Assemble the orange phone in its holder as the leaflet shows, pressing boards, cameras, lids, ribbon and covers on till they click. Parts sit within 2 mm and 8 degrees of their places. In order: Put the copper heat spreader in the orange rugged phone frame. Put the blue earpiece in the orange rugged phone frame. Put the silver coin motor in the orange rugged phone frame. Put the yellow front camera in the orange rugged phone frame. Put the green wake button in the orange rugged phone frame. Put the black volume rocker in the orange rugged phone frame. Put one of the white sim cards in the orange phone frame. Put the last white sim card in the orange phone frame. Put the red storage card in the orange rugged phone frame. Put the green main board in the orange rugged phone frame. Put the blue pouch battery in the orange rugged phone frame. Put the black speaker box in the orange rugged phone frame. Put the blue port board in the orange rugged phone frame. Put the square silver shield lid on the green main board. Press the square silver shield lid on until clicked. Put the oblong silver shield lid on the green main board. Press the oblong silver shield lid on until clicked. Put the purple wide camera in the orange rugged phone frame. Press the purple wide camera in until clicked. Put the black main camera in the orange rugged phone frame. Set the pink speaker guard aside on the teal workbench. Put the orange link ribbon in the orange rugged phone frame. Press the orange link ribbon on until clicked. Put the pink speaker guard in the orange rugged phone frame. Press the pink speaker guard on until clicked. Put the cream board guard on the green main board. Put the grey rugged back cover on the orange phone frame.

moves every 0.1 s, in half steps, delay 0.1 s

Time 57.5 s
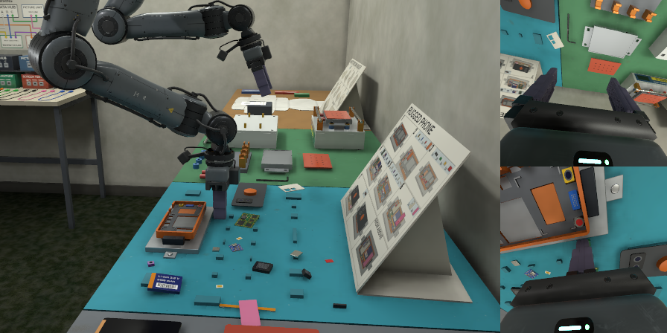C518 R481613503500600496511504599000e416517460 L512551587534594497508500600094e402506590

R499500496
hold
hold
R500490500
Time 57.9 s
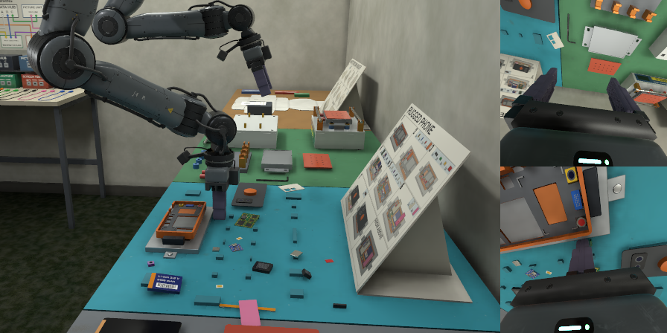C518 R481613502500600496511504599000e416517460 L511551587534594497508500600094e402506590

R500480500
R498472501
R500468503500500493500
R502470506500496476500
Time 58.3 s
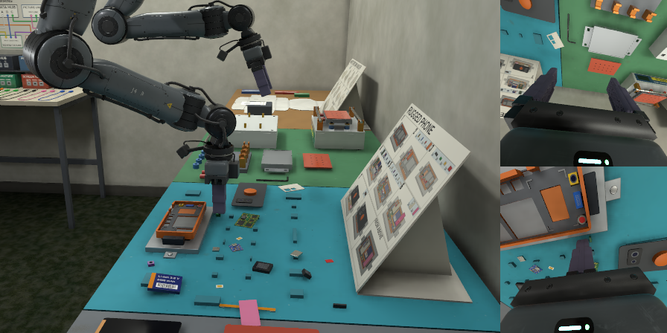C518 R481607503502600496511503599000e415516456 L512551587534594497508500600094e402506590

R500476510500494458500
R497480512499494447500
R497482512498492445500
R497486510499494457500
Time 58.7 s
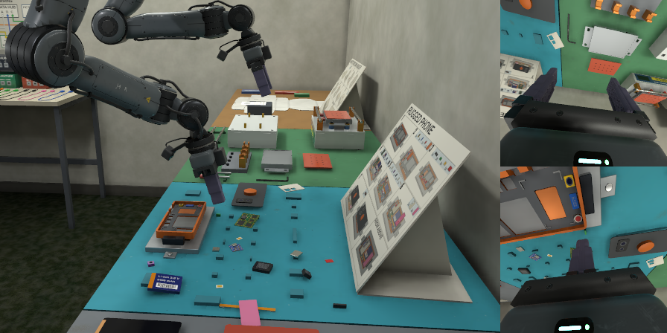C518 R481603505533594497507501600000e415514446 L511551587534594497508500600094e402506590

R500490507499496471500
R501494504498498484500
hold
hold
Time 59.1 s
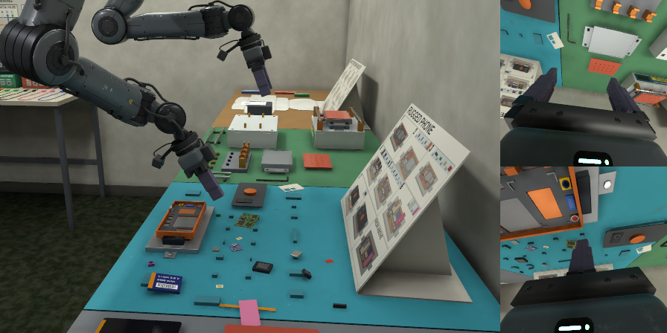C518 R481601506550587497505500600000e413513445 L511551587534594497508500600094e402506590

hold
R502510499500498500512
R503522500
R504530499500498500500
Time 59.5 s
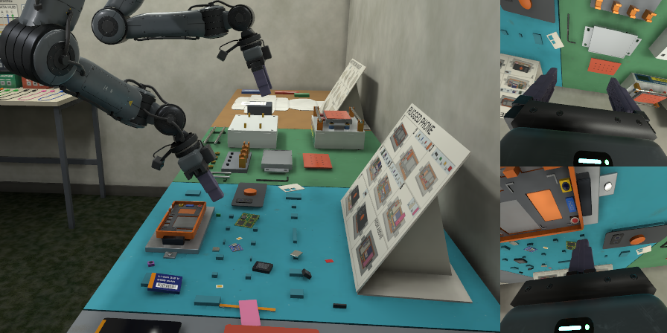C518 R481603506550586498504500600000e414513446 L511551587534594497508500600094e402506590

R504534502501496502500
R504530499
R506520498
R506512498
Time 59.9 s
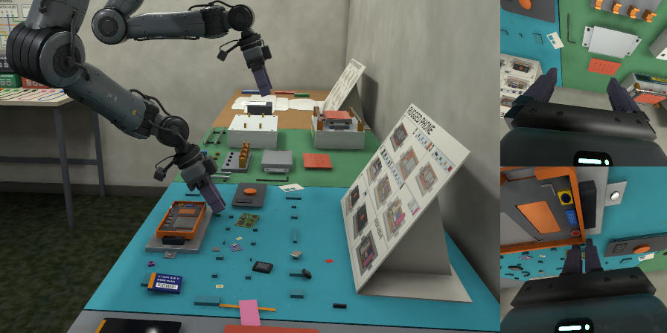C518 R482610506550587499502500600012e415514447 L511551587534594497508500600094e402506590

R504508499
hold
hold
hold
hold
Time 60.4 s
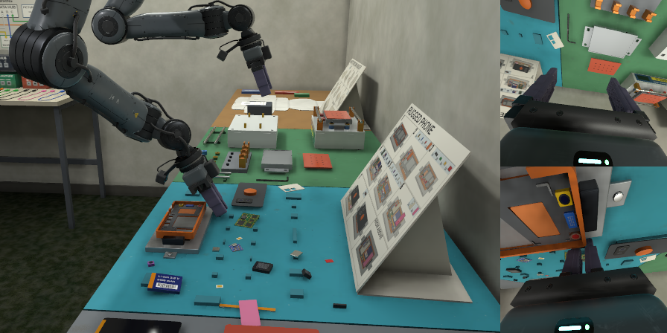C518 R483611506550587499502500600012e416515447 L511551587534594497508500600094e402506590

R500500500500500500496
hold
R500500500500500500496
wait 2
R500500500500500500497
hold
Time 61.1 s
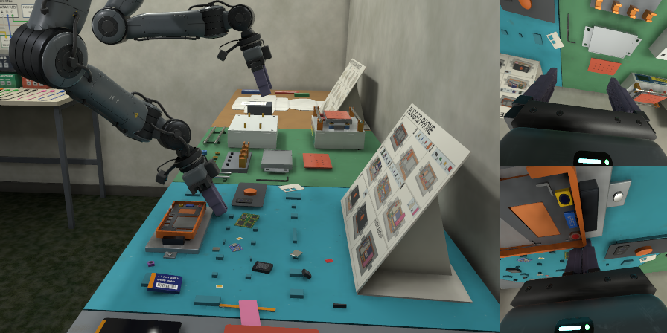C518 R483611506550587499502500600003e416515447 L511551587534594497508500600094e402506590

hold
R500496500
R500490500
R500478500
R500464500
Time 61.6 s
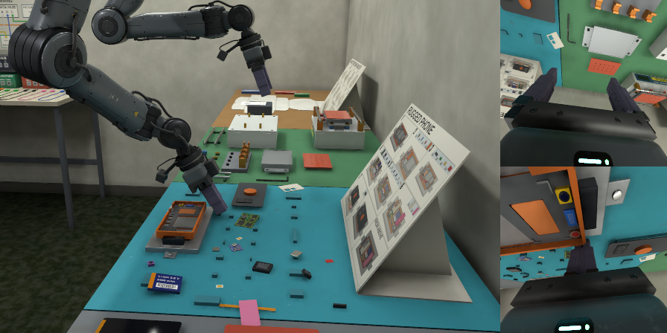C518 R483609506550587499502500600003e415514446 L511551587534594497508500600094e402506590

R499458498500498500500
R496462498498494501500
R488472497498484504500
R477484495494468509500
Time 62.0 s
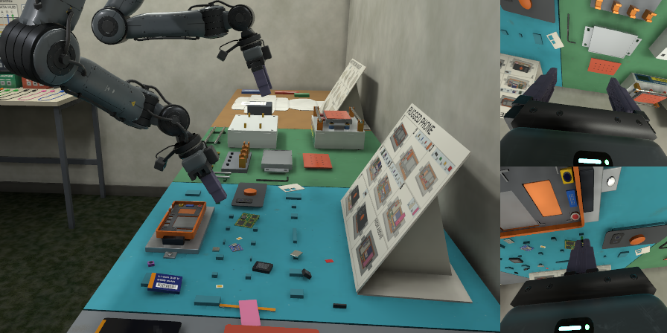C518 R482600506549587500499500600003e414512442 L511551587534594497508500600094e402506590

R466494490495450513500e518476426
R456500487496432515500
R450500484498422514500
R443500486501418512500
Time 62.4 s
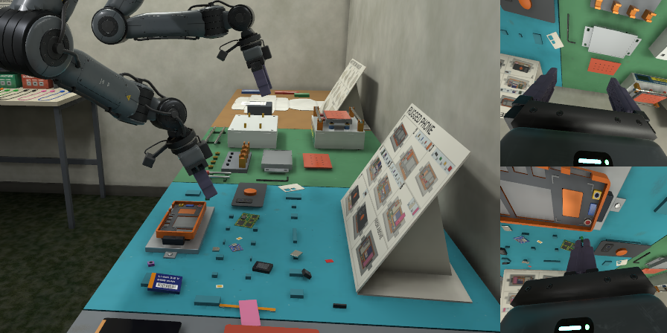C518 R474599503537592515457503590003e419505424 L512551587534594497508500600094e402506590

R442500485505416507500
R444500484510416503500
R445502485514420500500
R449502487517426496500
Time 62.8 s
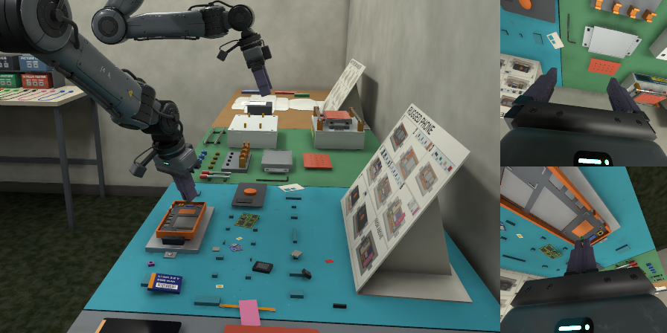C518 R462599500518592536413499548003e427496409 L511551587534594497508500600094e402506590

R457504489515438494500
R470506492511458495500
R482508496508476497500
R492508499
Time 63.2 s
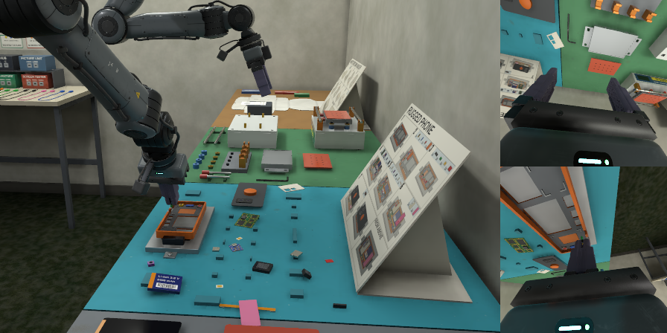C518 R454600498505587549401500511003e431493405 L512551587534594497508500600094e402506590

R499504498502496499500
hold
hold
R503502500488500501500
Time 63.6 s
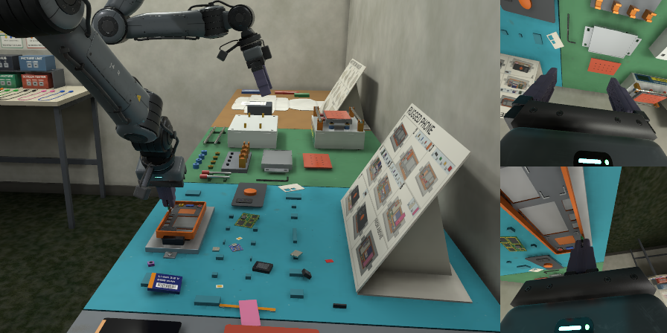C518 R453601497504586550400500507003e431493405 L511551587534594497508500600094e402506590

R503504500477500502500
R500506503472500503500
R498506501474500501500e508520519
R500504500484500502500
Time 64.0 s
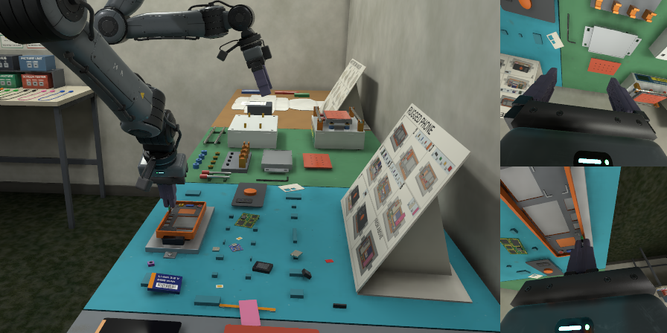C518 R453602497503593536400500507003e432497409 L511551587534594497508500600094e402506590

R501504502
hold
R500502500
R501502502504500499500
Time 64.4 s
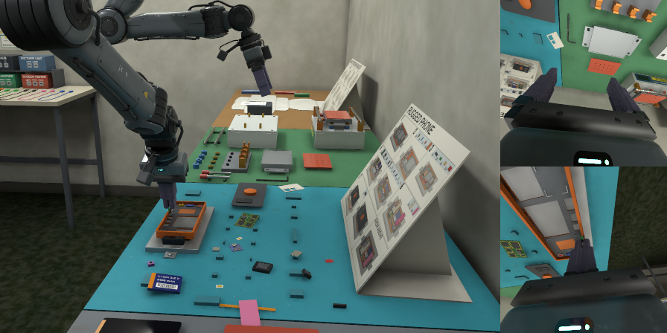C518 R453603498502595531400500507003e433498410 L511551587534594497508500600094e402506590

R500500503507500500500
R498500501509500499500
R500500500513500498500
R500500500520500498500
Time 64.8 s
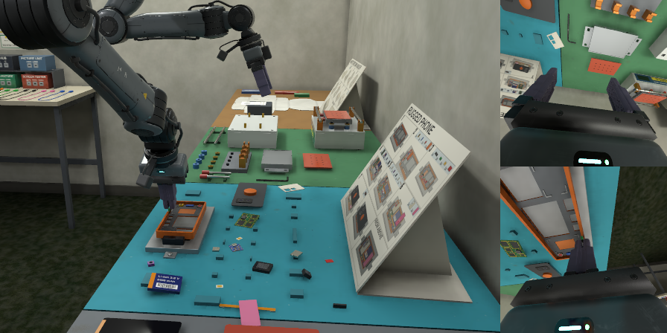C518 R453603498503593536400500507003e432496408 L511551587534594497508500600094e402506590

R500500500526500499500
R500502500519500499500
R500504500
R500506500
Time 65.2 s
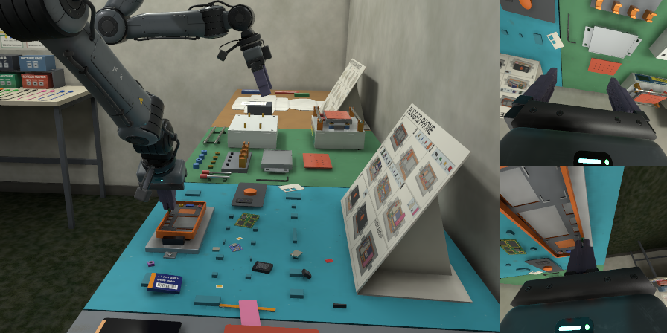C518 R453603497504587549400500507003e432494406 L511551587534594497508500600094e402506590

R502506499500502500500
hold
R500502500
R500502500
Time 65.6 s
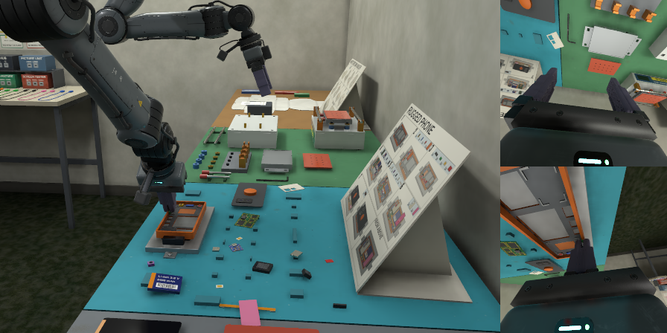C518 R453604497504587550400500508003e432495407 L511551587534594497508500600094e402506590

hold
hold
R500500500500500500510
hold
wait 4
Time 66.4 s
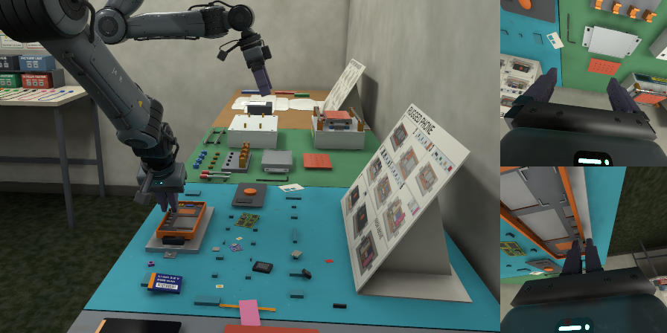C518 R453604497504587550400500508013e432495407 L511551587534594497508500600094e402506590

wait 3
R500494500
R500488500
R502484499
R502486499
R504490495500502500500
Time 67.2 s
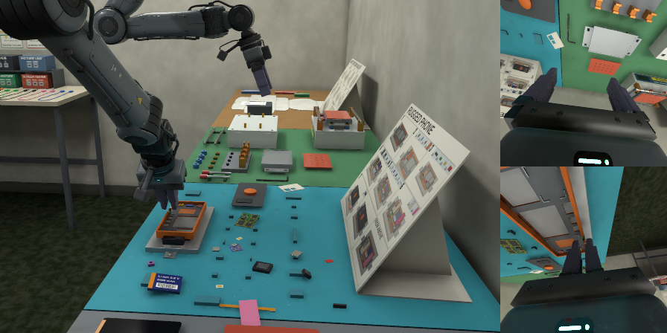C518 R454602497504587550400500508013e432494406 L511551587534594497508500600094e402506590

R511494487498506501500
R523498477497512502500
R539500462495520503500
R553500447492528506500
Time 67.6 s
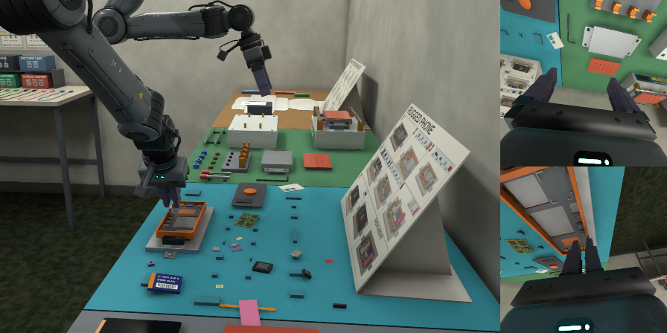C518 R457600493506588548401499515013e433491403 L511551587534594497508500600094e402506590

R569500431489536505500
R582502419491544504500
R588502410490548503500
R593502406491552501500
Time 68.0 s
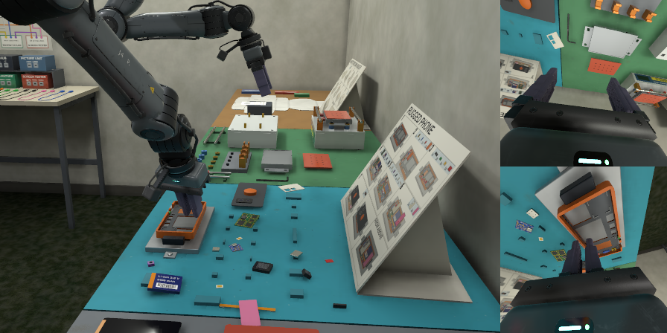C518 R474601478516591538410498543013e434487400 L511551587534594497508500600094e402506590

R595500405493552500500
R595500405494552499500
R595502405495554496500
R595502405497552495500
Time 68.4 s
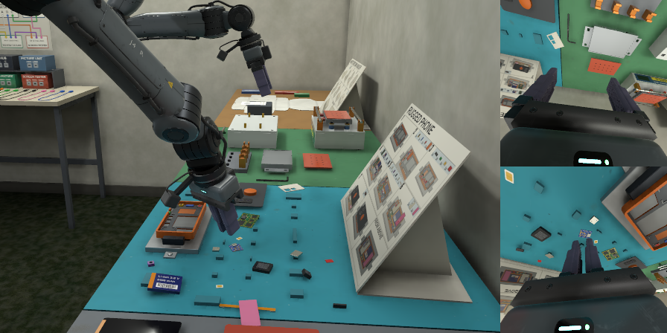C518 R495601457528593524434501575013e436485398 L512551587534594497508500600094e402506590

R593500406500552493500
R595500405500552490500
R593502406502550489500e519514509
R589502412503548488500
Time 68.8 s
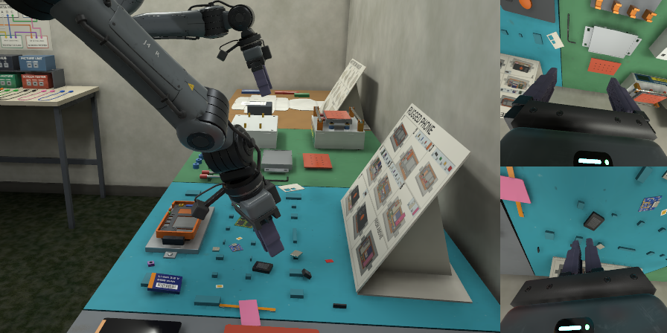C518 R516601437541591510469503595013e440487399 L511551587534594497508500600094e402506590

R582500419503544488500
R566500431503538488500
R552500446503528490500
R536500462503520493500
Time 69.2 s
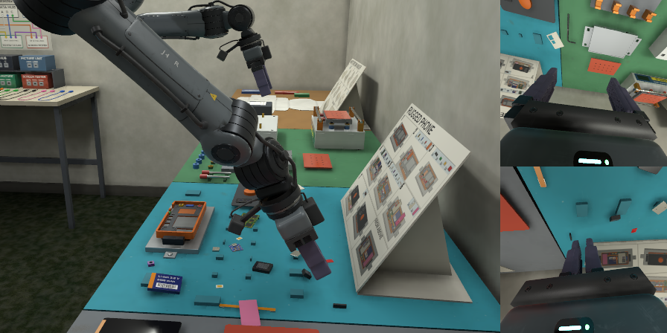C518 R533601420550586499500501600013e443491403 L512551587534594497508500600094e402506590

R524500478501512494500
R512500489500506497500
hold
R502500499
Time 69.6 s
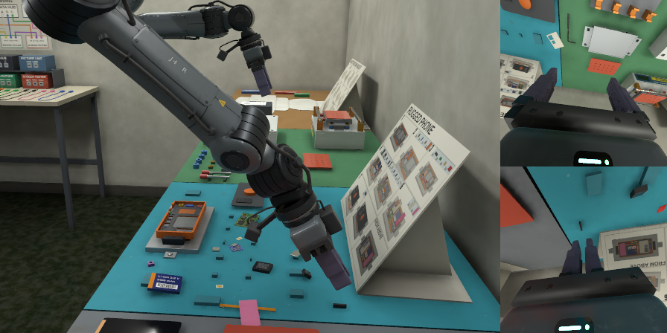C518 R537601415553585496508500600013e444493404 L511551587534594497508500600094e402506590

hold
hold
R498508501
R500520500
R501530502500502500500
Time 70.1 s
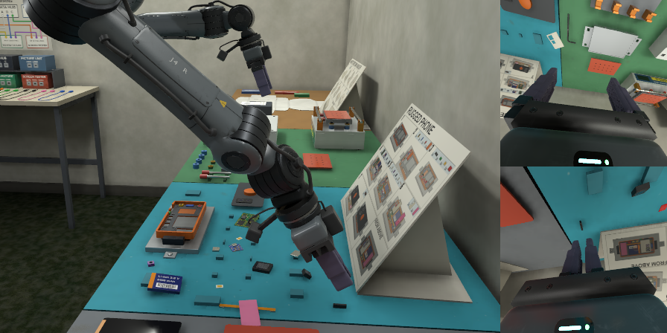C518 R537603415553585496508500600013e444494405 L511551587534594497508500600094e402506590

R503534500
R503530500
R506522498
R506514498
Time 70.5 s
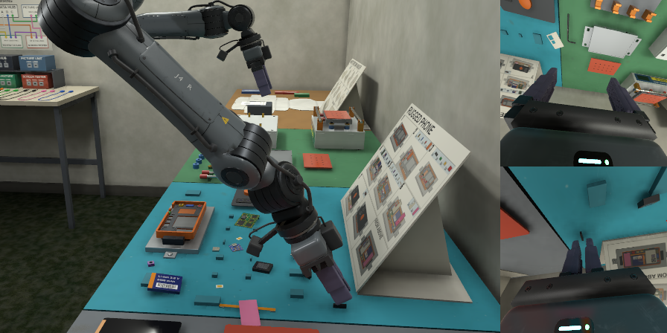C518 R538609415553585496509500600013e447498410 L511551587534594497508500600094e402506590

R504508499
hold
R502500499
hold
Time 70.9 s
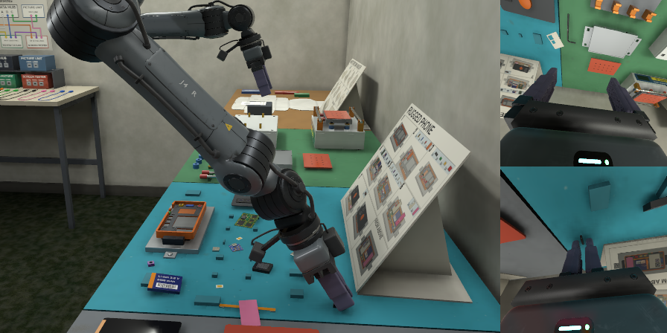C518 R539611415553585496509500600013e448499410 L511551587534594497508500600094e402506590

R500500500
R500500500500502500495
hold
R500500500
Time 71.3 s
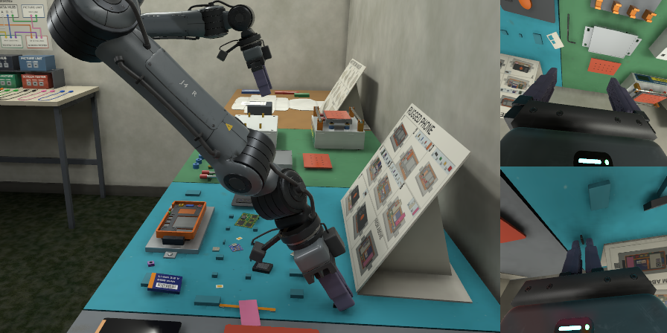C518 R539611415552585495509500600013e448499411 L511551587534594497508500600094e402506590

hold
hold
R500500500500500500497
hold
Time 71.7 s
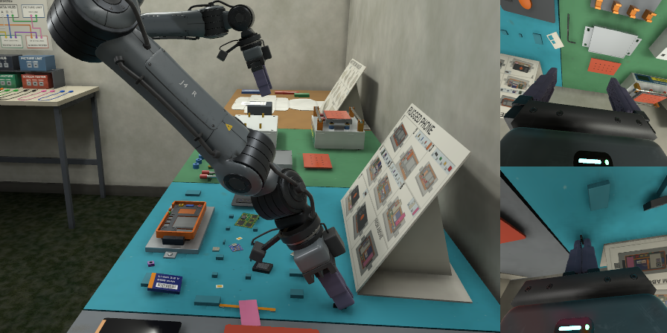C518 R539611415553585495509500600003e448499411 L511551587534594497508500600094e402506590

hold
R500498500
R500492500
R500484500500500500504
R500472500
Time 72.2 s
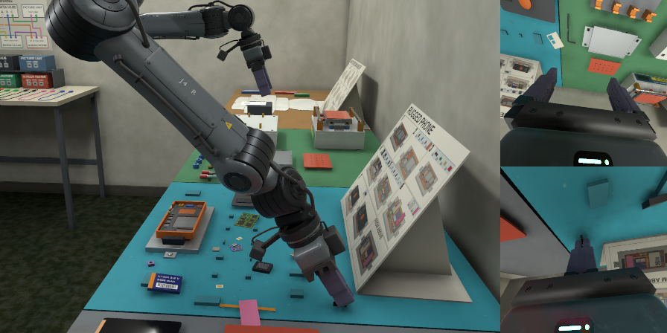C518 R539609415553585495510500600002e447498409 L511551587534594497508500600094e402506590

R500462500
R498460501500498500500
R496464505500496500500e491472474
R488476514500494503500
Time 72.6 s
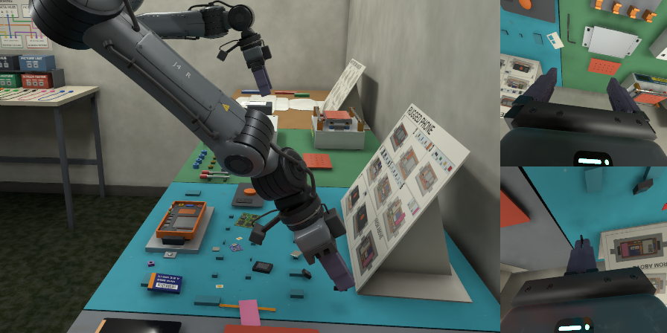C518 R538601416553585496508500600003e444493404 L511551587534594497508500600094e402506590

R477490523498488504500
R461500542497480507500
R448500554497474510500
R435500571497464512500
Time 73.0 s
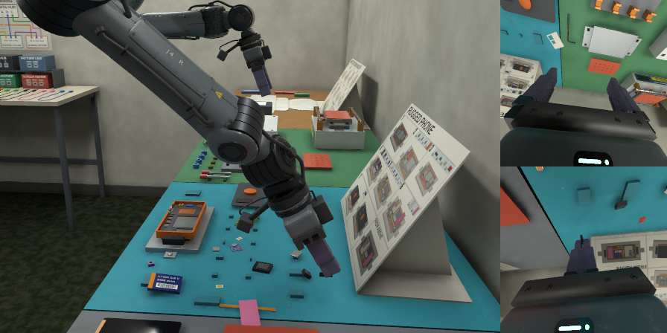C518 R531599424549587501494502600003e442489401 L511551587534594497508500600094e402506590

R420502584497456512500
R413500594498452511500
R408500598500450510500
R407500601501450509500
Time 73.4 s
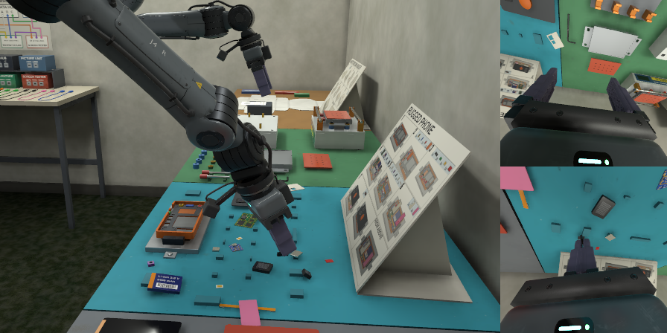C518 R511599444538591514460503591003e438486399 L511551587534594497508500600094e402506590

R406502602500448507500
R407502601503448505500
R407500601505448504500
R406500599507448503500e496510508
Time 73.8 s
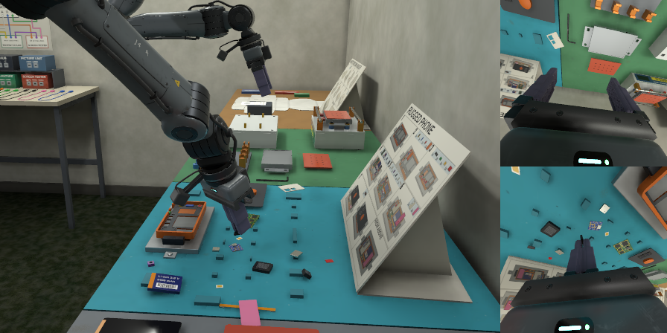C518 R490599466526592529427499569003e436486399 L511551587534594497508500600094e402506590

R407500601509448499500e495514511
R411500598510450497500e493518515
R408500598510452497500
R416500589511456495500
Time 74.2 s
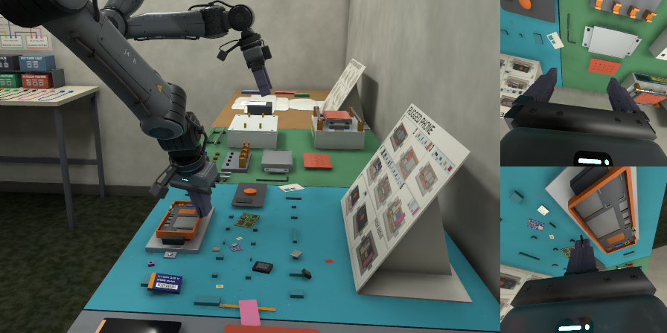C518 R470600487513590543407497536003e434490403 L512551587534594497508500600094e402506590

R427500580513460493500
R441500562510468493500
R457502546507476495500
R472504530506486498500
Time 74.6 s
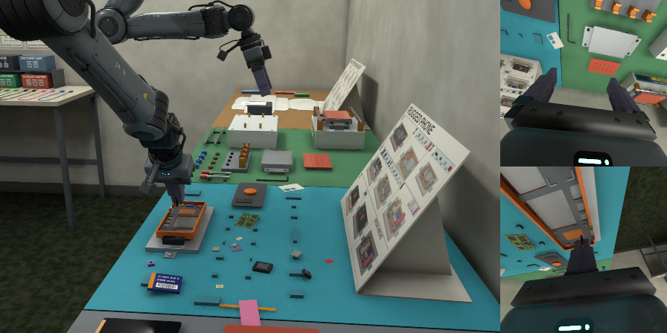C518 R456600501505586551401499511003e432495407 L511551587534594497508500600094e402506590

R486506518503492498500
R493508507
R497506502
hold
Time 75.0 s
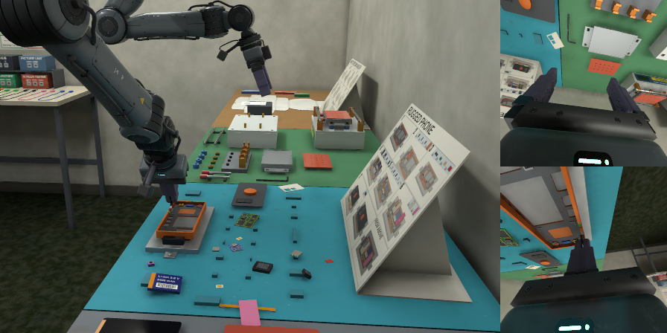C518 R454601504504585553400500508003e432496408 L511551587534594497508500600094e402506590

hold
R502502499494500502500
R502502499488500501500
R500502500487500499500
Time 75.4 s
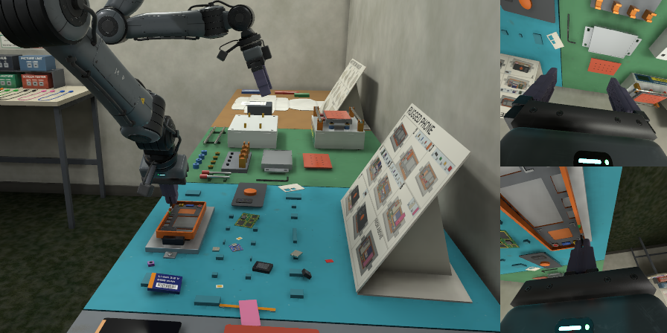C518 R454601504504587549400500508003e432497409 L512551587534594497508500600094e402506590

R499504498486500500500
R500504500
R501504502
hold
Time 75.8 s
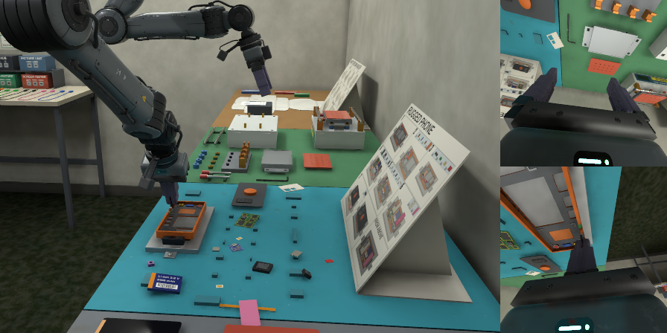C518 R454602504504590543400501508003e432498410 L512551587534594497508500600094e402506590

R500502500
R501502502
R500502503503500500500
R501500502506500501500
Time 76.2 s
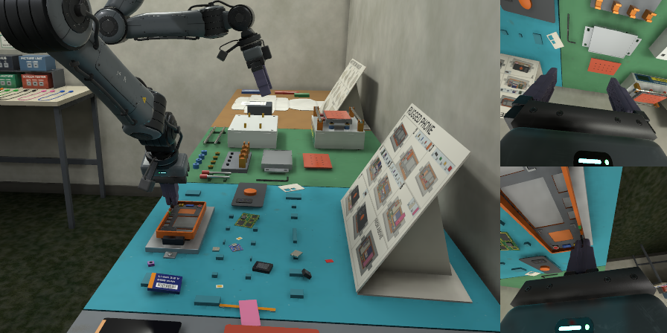C518 R454603504504590544400500508003e432498411 L511551587534594497508500600094e402506590

R500500500507500500500
R500502497510500497500
R499504498513500498500
R499504498510500500500
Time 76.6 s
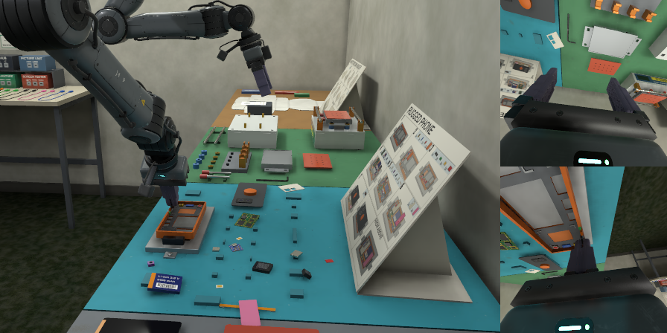C518 R454603504505586551400501508003e432497410 L511551587534594497508500600094e402506590

R499506498
R502508499
R502508499500500500500
hold
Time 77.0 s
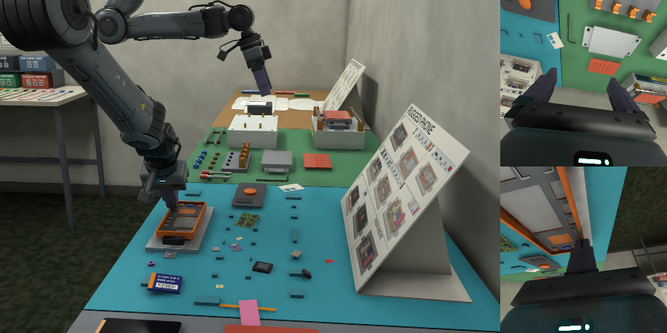C518 R454604504504585553400500508003e432498410 L511551587534594497508500600094e402506590

R500504497
hold
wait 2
R500500497500500500510
hold
